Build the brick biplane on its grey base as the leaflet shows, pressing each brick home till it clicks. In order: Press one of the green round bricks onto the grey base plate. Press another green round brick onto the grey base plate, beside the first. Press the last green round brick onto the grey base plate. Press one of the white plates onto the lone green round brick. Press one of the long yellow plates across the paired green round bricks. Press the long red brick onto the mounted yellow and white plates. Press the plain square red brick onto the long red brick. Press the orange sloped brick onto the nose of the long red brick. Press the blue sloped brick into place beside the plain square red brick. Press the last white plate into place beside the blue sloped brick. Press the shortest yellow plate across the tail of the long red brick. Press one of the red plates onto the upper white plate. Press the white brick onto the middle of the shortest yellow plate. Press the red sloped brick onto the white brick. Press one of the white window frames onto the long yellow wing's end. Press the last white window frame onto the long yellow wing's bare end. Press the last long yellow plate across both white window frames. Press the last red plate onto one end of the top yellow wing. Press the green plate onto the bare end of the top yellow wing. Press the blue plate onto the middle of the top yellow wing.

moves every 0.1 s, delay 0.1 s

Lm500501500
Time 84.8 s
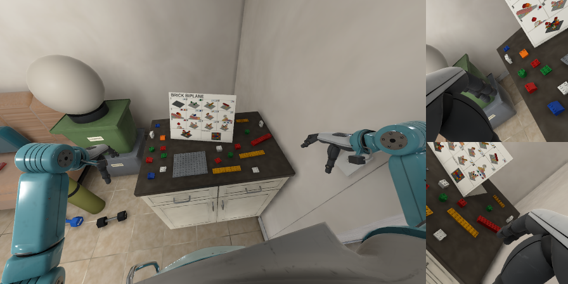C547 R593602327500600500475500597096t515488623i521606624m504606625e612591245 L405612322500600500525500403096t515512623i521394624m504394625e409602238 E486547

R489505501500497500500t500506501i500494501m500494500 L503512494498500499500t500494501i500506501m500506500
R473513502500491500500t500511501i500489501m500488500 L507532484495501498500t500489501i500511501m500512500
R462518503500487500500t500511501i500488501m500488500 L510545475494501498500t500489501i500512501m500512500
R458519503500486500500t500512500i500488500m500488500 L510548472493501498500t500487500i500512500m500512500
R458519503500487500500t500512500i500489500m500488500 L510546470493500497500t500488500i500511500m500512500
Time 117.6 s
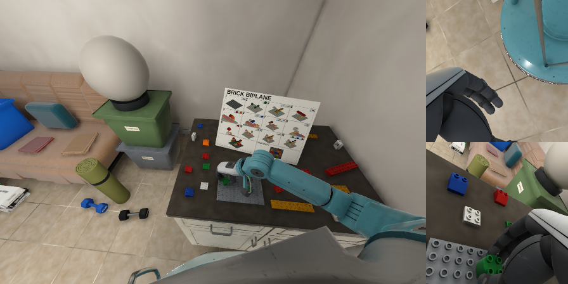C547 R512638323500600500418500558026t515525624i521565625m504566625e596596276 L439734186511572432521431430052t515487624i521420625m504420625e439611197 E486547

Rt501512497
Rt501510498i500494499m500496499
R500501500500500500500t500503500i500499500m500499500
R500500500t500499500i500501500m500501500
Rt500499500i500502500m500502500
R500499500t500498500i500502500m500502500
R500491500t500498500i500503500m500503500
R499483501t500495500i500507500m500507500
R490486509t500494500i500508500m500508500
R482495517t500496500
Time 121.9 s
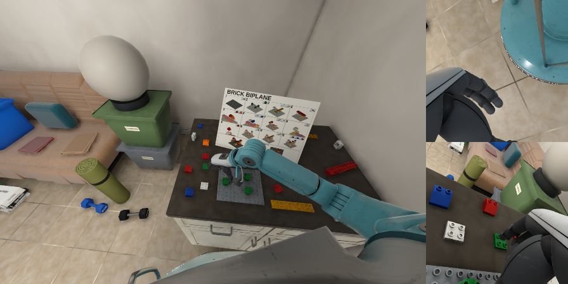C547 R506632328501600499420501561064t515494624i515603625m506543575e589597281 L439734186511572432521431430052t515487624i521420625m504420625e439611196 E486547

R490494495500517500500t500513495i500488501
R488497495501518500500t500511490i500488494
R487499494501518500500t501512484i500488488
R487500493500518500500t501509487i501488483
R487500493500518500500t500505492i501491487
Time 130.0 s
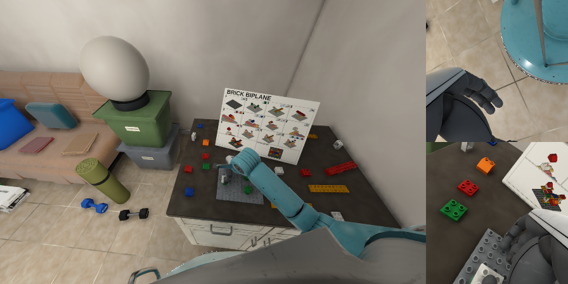C547 R513641331477596483511520597027t516518606i516576607m506544574e574609267 L439735186511573432521432430052t515487624i521420625m504420625e439611197 E486547

hold
hold
R500507499t500498501
R500499500
R499492500501500500500e503498503
R502485499
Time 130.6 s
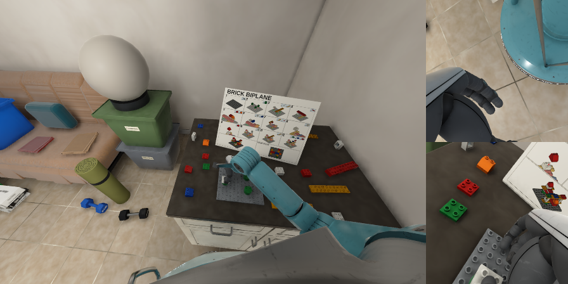C547 R513639330477596482511521597029t516516607i516576607m506544574e574608267 L439734185511572432521431431052t515487624i521420625m504420625e440611196 E486547

R515482497502499499500t500501500
R528482496502499498500
R540489495502499498500
R548496494502499497500
R552499493502498497500
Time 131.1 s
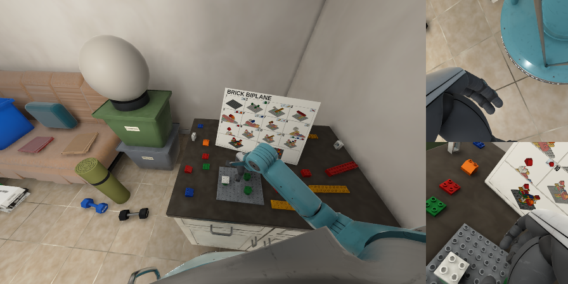C547 R529633328481597485510517598028t516517607i516576607m506544574e587605264 L439734186511572432521431430052t515487624i521420625m504420625e439611196 E486547

R552500493502498497500
R551500494502498497500
R551500494502499497500
R551500493502499497500
R551501493503498497500
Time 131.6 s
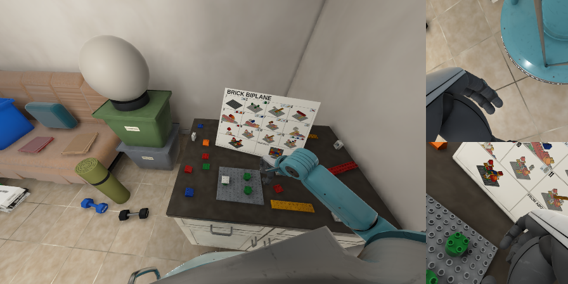C547 R557632325486598488508513599028t516517607i516576607m506544574e608594251 L439734186511572432521431430052t515487624i521420625m504420625e439611196 E486547

R551501493503498497500
R552500493502499497500
R552500494502499497500
R551500494502499496500
R551501493502499496500
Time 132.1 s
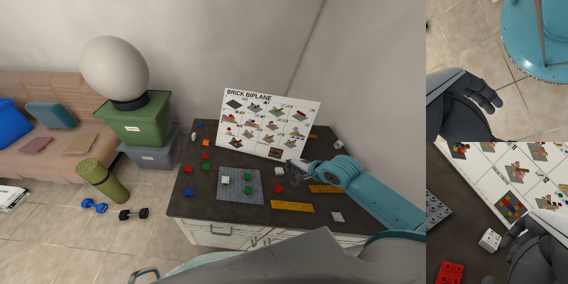C547 R584632322491599493505508600028t516517607i516576607m506544574e620580236 L439734186511572432521431430052t515487624i521420625m504420625e439611196 E486547

R552501493503498497500
R552500493503498497500
R552500493503499497500e502488481
R551501494502499497500e497497484
R550503494502499497500e492507487
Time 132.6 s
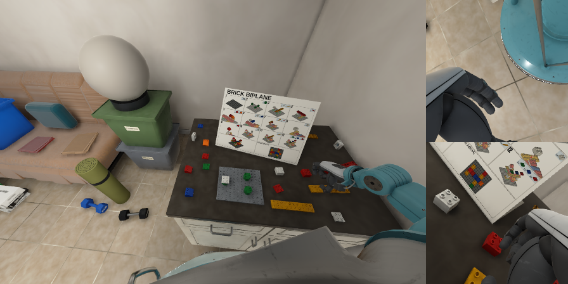C547 R612632319496600497503503600028t516517607i516576607m506544574e622572225 L439734185511572432521431431052t515487624i521420625m504420625e440611196 E486547

R541513494502499497500e493508492
R529522495502499497500
R515518498
hold
R500501500
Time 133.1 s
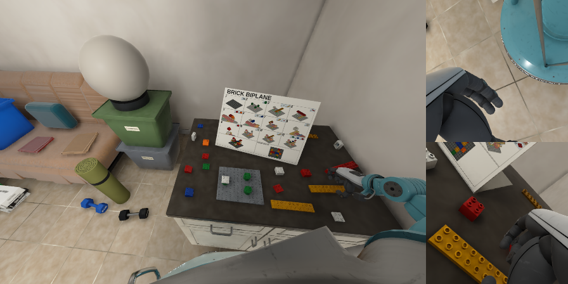C547 R625639317500600500501500600028t516517607i516576607m506544574e620574223 L439734185511572432521431430052t515487624i521420625m504420625e439611196 E486547

hold
hold
hold
R499511500500499500500
R499522499
R500522499
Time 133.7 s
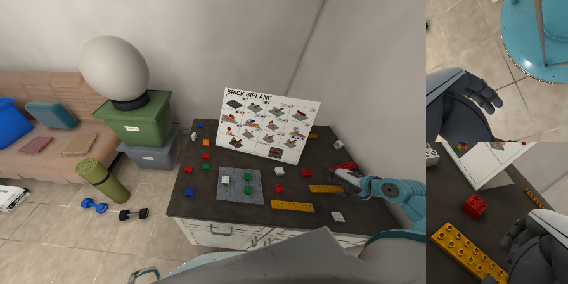C547 R625642317500600500501500600028t516517607i516576607m506544574e620575224 L439734186511572432521431430052t515487624i521420625m504420625e440611196 E486547

R500515500
R500507500
hold
R500502500
hold
Rt500503500i500498501
Rt501509500i501492501
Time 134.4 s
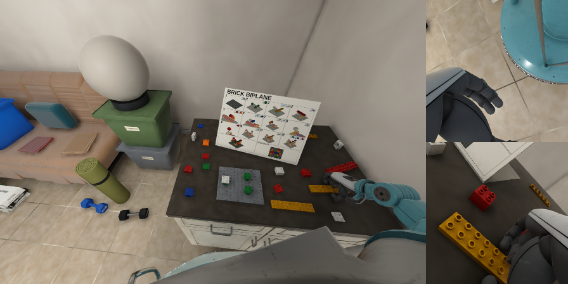C547 R625647317500600500500500600027t516518607i516576607m506544574e619577225 L439734186511572432521431430052t515487624i521420625m504420625e440611196 E486547

Rt501512500i501489501
Ri501489501
Rt501506500i501495500
Rt500496499i501498499
Rt500500497i501494496m500500497
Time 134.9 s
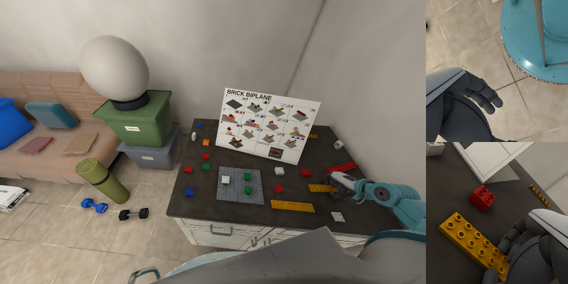C547 R625647317500600501500499600016t517526607i517568608m506544574e619577225 L439734186511572432521431430052t515487624i521420625m504420625e440611196 E486547

Rt500504497i502491496
R500500499i501493497m500500497
R500491499500498500500t501509498i502490498m500500497
R498482500500494500500t500509497i501489497m500500497
R490474501500489500500t500510496m500500497e507487498
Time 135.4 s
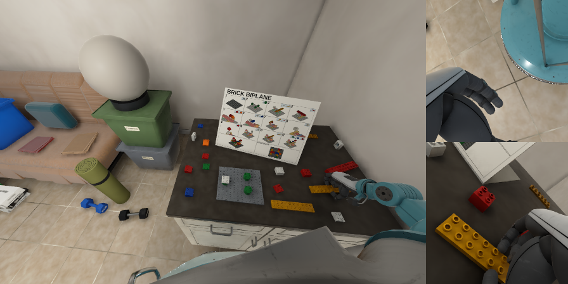C547 R625645317500600500498500600016t517525607i518567608m506544570e620577224 L439734186511572432521431430052t515487624i521420625m504420625e440611196 E486547

R482471502500485500500i501489495m500500497e503493498
R472476502500483500500e502496500
R465484502500482500500m500500497
R460492503500482500500
R459498503500482500500m500500497
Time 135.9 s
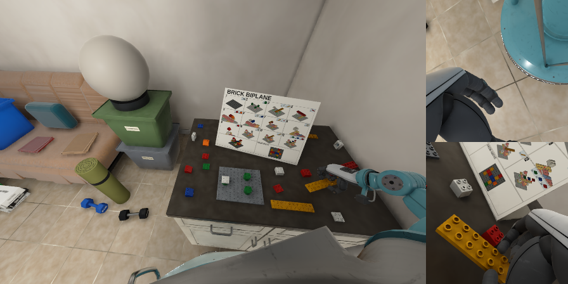C547 R610633318500600500467500594016t517525607i517567608m506544565e623572225 L439734186511572432521431430052t515487624i521420625m504420625e439611196 E486547

R458500503500482500500
R458500502500482501500
R458500502500481501500m500501499
R458500503500481501500
R459500503500482500500
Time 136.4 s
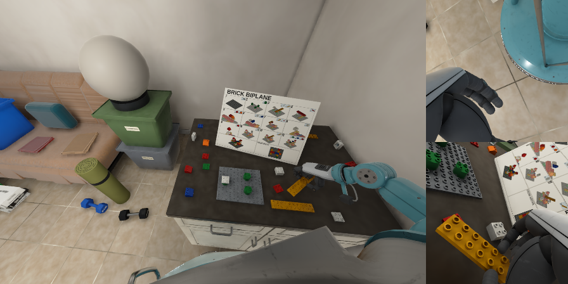C547 R587634319500600500437500578016t517525607i517567608m506545563e625571235 L439734186511572432521431430052t515487624i521420625m504420625e440611196 E486547

R458500503500482500500
R458500503500482501500
R458499503500482501500
R459499502500482501500
R459500502500482500500
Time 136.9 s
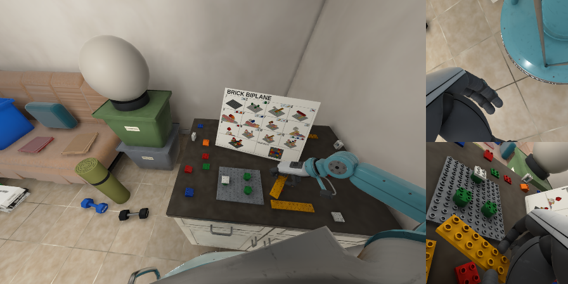C547 R565633320500600500415500553016t517525607i517567608m506545563e626570252 L439734186511572432521431430052t515487624i521420625m504420625e439611196 E486547

R459500502500482500500
R458500503500482500500
R458500503499482501500
R459501503500482501500
R467508502500484501500
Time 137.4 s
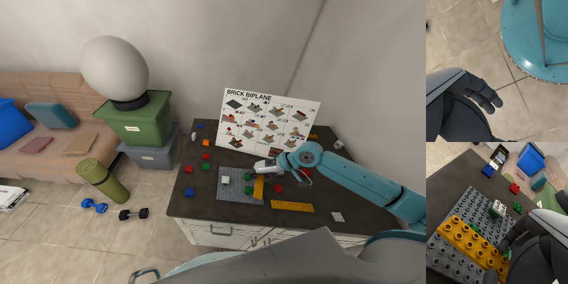C547 R546634321500600500403500526016t517525607i517567608m506545563e619578264 L439734186511572432521431430052t515487624i521420625m504420625e439611196 E486547

R476514501500487500500
R487511500500493500500
hold
R500501500
hold
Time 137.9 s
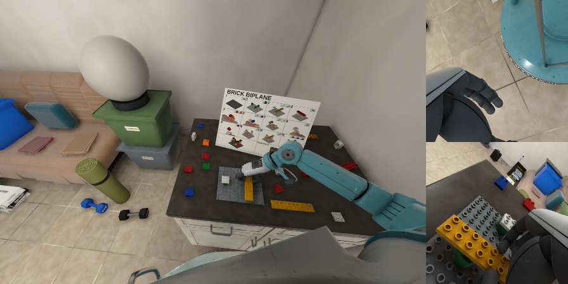C547 R537638322500600500401500511016t517525607i517567608m506545563e610586271 L439734186511572432521431430052t515487624i521420625m504420625e439611196 E486547

R501500501499500501500
R500500501496499502500
R500501501494498502500
R500506501495499502500
R500509500
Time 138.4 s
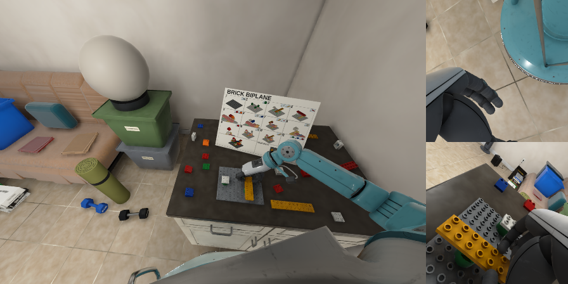C547 R537639322498600494400498509016t517525607i517567608m506545563e609587272 L439734186511572432521431430052t515487624i521420625m504420625e440611196 E486547

R500507499500500500500
R500504499
Rt500509497
hold
Rt500507498i501491497
R501502500t500502499i500497499
R501501501t500499500i500501500
